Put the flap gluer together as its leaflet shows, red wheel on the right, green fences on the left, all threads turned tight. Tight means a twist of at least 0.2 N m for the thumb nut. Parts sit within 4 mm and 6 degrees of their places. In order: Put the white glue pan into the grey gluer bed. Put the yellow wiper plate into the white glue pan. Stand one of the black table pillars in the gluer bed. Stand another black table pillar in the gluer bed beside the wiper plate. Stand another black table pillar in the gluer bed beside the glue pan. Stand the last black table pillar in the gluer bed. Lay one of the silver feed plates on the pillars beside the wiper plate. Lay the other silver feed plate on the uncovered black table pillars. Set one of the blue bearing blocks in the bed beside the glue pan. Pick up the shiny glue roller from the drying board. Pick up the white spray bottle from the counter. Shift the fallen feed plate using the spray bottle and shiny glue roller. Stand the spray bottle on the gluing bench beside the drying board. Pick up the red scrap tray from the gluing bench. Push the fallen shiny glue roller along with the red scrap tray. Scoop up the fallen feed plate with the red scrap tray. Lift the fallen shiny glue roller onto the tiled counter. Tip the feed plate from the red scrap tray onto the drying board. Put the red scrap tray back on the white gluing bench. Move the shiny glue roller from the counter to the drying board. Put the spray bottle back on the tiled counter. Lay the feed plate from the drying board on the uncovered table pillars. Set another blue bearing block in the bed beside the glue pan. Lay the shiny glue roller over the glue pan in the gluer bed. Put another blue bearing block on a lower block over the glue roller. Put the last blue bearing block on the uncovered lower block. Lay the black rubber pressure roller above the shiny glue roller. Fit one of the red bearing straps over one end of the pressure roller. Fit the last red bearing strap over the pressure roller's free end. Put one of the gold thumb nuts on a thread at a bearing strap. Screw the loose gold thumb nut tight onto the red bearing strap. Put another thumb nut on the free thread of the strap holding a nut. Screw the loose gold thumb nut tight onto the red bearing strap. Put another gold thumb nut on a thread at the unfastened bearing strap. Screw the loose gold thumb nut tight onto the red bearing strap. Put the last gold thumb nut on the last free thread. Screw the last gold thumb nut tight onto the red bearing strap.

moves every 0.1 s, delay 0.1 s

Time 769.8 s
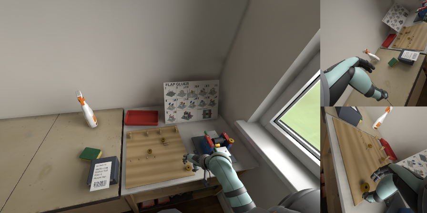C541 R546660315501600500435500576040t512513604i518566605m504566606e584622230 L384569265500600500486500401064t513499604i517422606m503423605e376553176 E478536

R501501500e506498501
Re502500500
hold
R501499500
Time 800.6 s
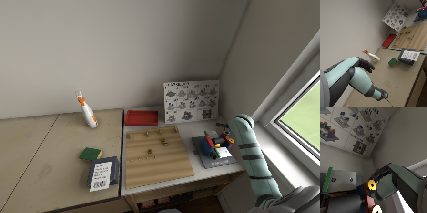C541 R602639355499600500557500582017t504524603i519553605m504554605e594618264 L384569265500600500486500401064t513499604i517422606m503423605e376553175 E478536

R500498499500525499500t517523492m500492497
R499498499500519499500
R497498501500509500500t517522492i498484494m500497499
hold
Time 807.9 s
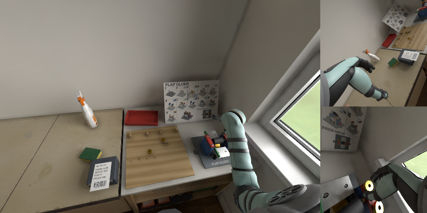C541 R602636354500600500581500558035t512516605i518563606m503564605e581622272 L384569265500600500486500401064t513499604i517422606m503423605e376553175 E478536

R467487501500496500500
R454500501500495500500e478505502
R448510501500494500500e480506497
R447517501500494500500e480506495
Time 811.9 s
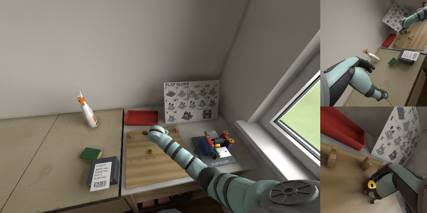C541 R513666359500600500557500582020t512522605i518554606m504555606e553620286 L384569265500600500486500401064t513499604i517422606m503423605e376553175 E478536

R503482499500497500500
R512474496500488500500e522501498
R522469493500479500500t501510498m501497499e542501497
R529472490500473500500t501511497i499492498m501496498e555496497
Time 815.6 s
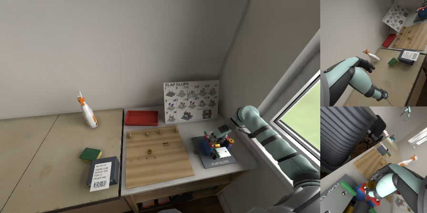C541 R578635336500600500402500482019t513523605i518554606m504555605e616595273 L384569265500600500486500401064t513499604i517422606m503423605e376553175 E478536

hold
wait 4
R499500499498500500500
R499502499497500500500
R499502499
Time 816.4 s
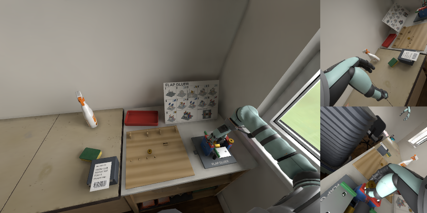C541 R577636336500600498402499482019t513523605i518554606m504555605e616595274 L384569265500600500486500401064t513499604i517422606m503423605e376553175 E478536

R500503499
R500503499
R500502499500501501500
R500501499500508501500
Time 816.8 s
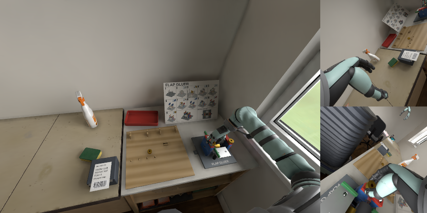C541 R577638336500600497402499482019t513523605i518554606m504555605e615595274 L384569265500600500486500401064t513499604i517422606m503423605e376553175 E478536

R500499499500517500500
R500499500500529499500e500513476
R500499500500538500500
R500499499500537501500
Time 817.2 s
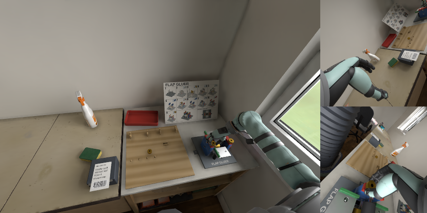C541 R577638336499600497401499515019t513522605i518553605m504555605e615598268 L384569265500600500486500401064t513499604i517422606m503423605e376553175 E478536

R500499500500529500500
R500499500501516500500
hold
R501499500500501500500
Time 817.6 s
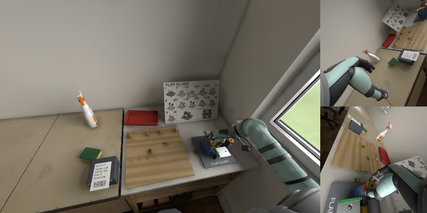C541 R577637336498600498413499549019t513523605i518553605m504555605e615602258 L384569265500600500486500401064t513499604i517422606m503423605e376553176 E478536

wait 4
Rt501512497i500491497m499497499
hold
hold
Rt500506499i500496499m500499500
Rt500499500i499500500m501500500
Ri499501500m501501500
Rt500498500i499502500m501502500
Rt500498500i500502500m500502500
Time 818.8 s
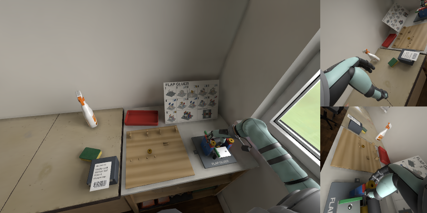C541 R577637336498600498413499549022t513521605i518555606m504556605e615602258 L384569265500600500486500401064t513499604i517422606m503423605e376553175 E478536

Rt500497500i500503500m500503500
R500499499t500497500i500506500m500504500
Ri500504500m500503500
Rt500499500
hold
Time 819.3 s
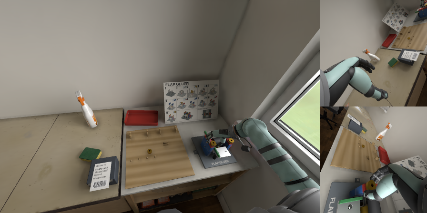C541 R577638336498600498413499549030t513518605i518561606m504560605e615602257 L384569265500600500486500401064t513499604i517422606m503423605e376553175 E478536

R499499500501500500500
R497500502502500498500
R494500500e495505500
R490500495501500499500t500501500
R485499495
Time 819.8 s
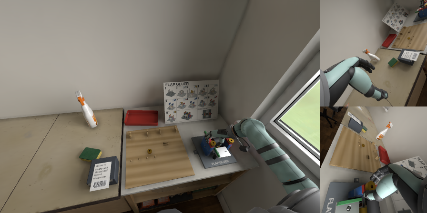C541 R575638336500600499413500549032t512516605i518561606m504560605e614603258 L384569265500600500486500401064t513499604i517422606m503423605e376553175 E478536

R482498500
R485498509t501506499
R492499517t499507499
R502499519t497507498
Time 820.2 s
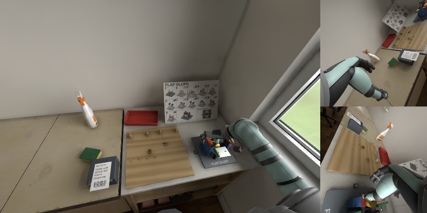C541 R569638337500600500413500549034t515514605i518561606m504560605e612605260 L384569265500600500486500401064t513499604i517422606m503423605e376553176 E478536

R513499516t494505499
R520500507t493500499
R520500496t494495501e503499493
R516500487t496492501
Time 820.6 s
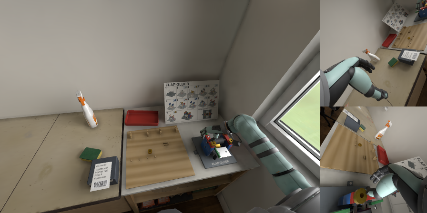C541 R573638343500600500413500549021t513527603i518561606m504560605e613604264 L384569265500600500486500401064t513499604i517422606m503423605e376553175 E478536

R508500482t499490502
R499499483t502491502
R490499485t506494502
R485499491t508497501
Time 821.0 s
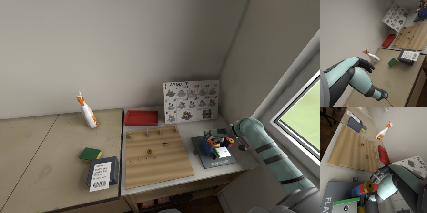C541 R575638337500600500413500549031t505517604i518561606m504560605e613604258 L384569265500600500486500401064t513499604i517422606m503423605e375553175 E478536

R482499500t508502500
R484499509t506505500
R492499517t504508500
R502499519t500509499
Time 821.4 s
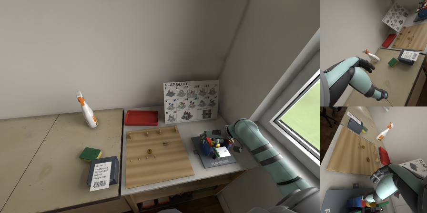C541 R569639337500600500413500549038t516510605i518561606m504560605e612605260 L384569265500600500486500401064t513499604i517422606m503423605e376553176 E478536

R513499515t496509499e498500511
R520500507
R521501497t492496501
R517501489t490490502
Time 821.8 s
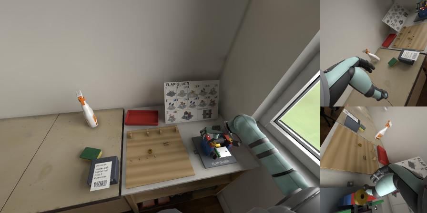C541 R572638342500600500413500549019t521529602i518561606m504560605e613604264 L384569265500600500486500401064t513499604i517422606m503423605e377553175 E478536

R511501482t491483504
R503501480t495477505
R494502482t501473505
R488502487t509474504
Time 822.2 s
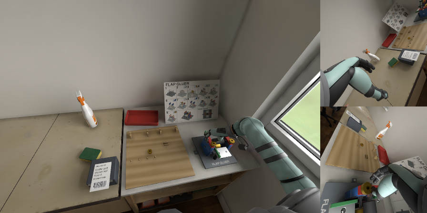C541 R575638337500600501413500549016t500532600i518561606m504560605e614603258 L384569265500600500486500401064t513499604i517422606m503423605e376553174 E478536

R482500496t516486502
R483498508t515497501e492506512
R491499517t510503501e492504518
R502499519t506510501e495500516
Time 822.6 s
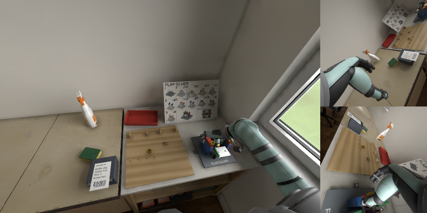C541 R569639337500600500413500549047t512501604i518561606m504560605e612605260 L384569265500600500486500401064t513499604i517422606m503423605e376553176 E478536

R513499516t500514501
R518500508t491517501
R519500500t486516501
R517500495t479514501
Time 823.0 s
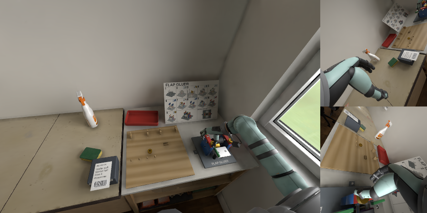C541 R572639342500600500413500550039t535509603i518561606m504560605e612605264 L384569265500600500486500401064t513499604i517422606m503423605e376553176 E478536

R510501491t478512500
R500500488t481512499
R491499488t485511497
R486499493t488510497
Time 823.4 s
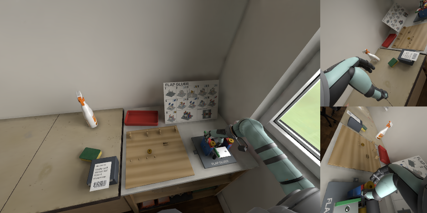C541 R575639337500600500413500550031t517517605i518561606m504560605e613604258 L384569265500600500486500401064t513499604i517422606m503423605e375553176 E478536

R482499501t493511497
R483498510e492506514
R491499519t495514497
R503499522t493511497
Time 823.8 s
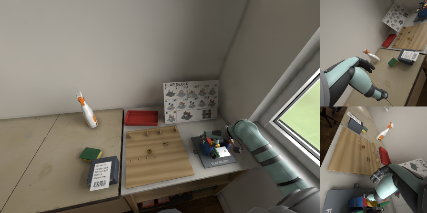C541 R569639337500600500413500550031t513517604i518561606m504560605e612606260 L384569265500600500486500401064t513499604i517422606m503423605e376553176 E478536

R514499517
R518499506t503495502
R518498494t506491503
R513498487
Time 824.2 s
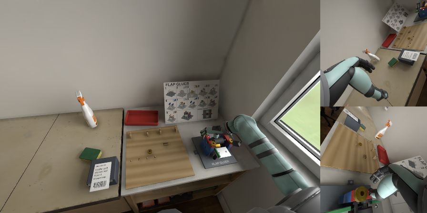C541 R573639342500600500413500549021t507527602i518561606m504560605e612604263 L384569265500600500486500401064t513499604i517422606m503423605e376553175 E478536

R505499484t504494501
R497499484t505495501
R490499485t507498500
R485499491t507501500e495506495
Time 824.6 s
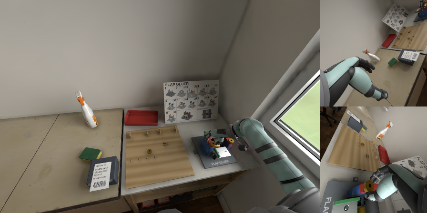C541 R576639337500600500413500549032t508516604i518561606m504560605e613603258 L384569265500600500486500401064t513499604i517422606m503423605e376553175 E478536

R481499499t506504500
R484498509t503504500
R492499517t501505499
R498499516t498503499
